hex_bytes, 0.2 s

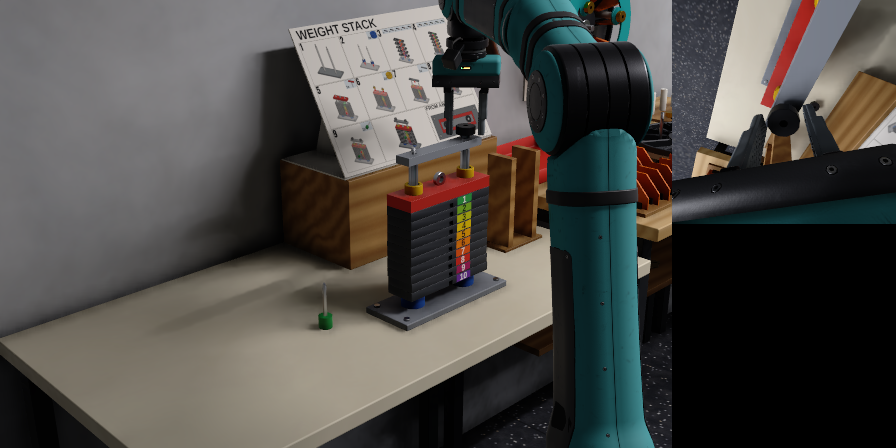R 211 416 1555, 0 100 0, -98 0 20, 43. Camera 719, -1 35 94, 100 3 0

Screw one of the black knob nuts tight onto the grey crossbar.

7FF7FD7FB80680E2B89CC
